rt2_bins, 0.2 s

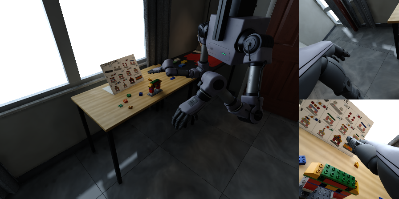R 363 -410 151, 8 -19 -98, 38 -90 21, 27, tips 59 101 76, 30 140 100, 5 146 110, -19 138 104, -43 116 91. L 460 340 288, 0 0 -100, -100 0 0, 96, tips 15 12 123, 26 -105 124, 5 -106 125, -16 -106 122, -40 -102 103. Base. Camera 777 843 789, -23 -80 -55, -96 28 -1

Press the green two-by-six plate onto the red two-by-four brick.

0 128 128 128 128 128 128 255 119 108 136 123 79 145 128 61 126 133 73 138 134 100 138 128 128 128 128 128 128 0 128 128 128 128 128 128 128 128 128 128 128 128 128 128 128 128 128 128
